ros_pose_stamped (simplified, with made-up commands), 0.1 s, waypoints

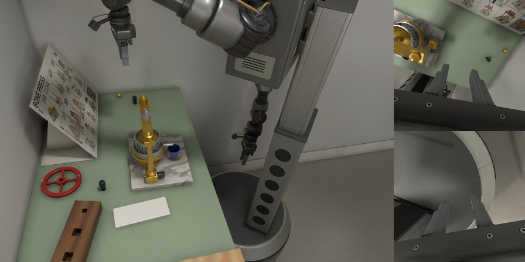R 83 -173 397, 3 24 -97, 47 -86 -19, 40. L 480 245 1079, 0 0 -100, 77 -64 0, 38. Base. Camera -150 946 1572, 32 -68 -66, -88 -47 6
right_pose: {position: {x: 0.0825, y: -0.1730, z: 0.3973}, orientation: {x: -0.963, y: -0.241, z: -0.043, w: 0.111}}
right_gripper: {position: 0.0397}
left_pose: {position: {x: 0.4800, y: 0.2446, z: 1.0794}, orientation: {x: 0.905, y: 0.425, z: 0.001, w: 0.001}}
left_gripper: {position: 0.0380}
base: {forward: 0.0000, left: 0.0000, turn_left: 0.000}

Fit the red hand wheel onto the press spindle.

right_pose: {position: {x: 0.0824, y: -0.1724, z: 0.3975}, orientation: {x: -0.963, y: -0.240, z: -0.043, w: 0.111}}
left_pose: {position: {x: 0.4606, y: 0.2800, z: 1.0697}, orientation: {x: 0.850, y: 0.527, z: 0.001, w: 0.000}}
left_gripper: {position: 0.0390}
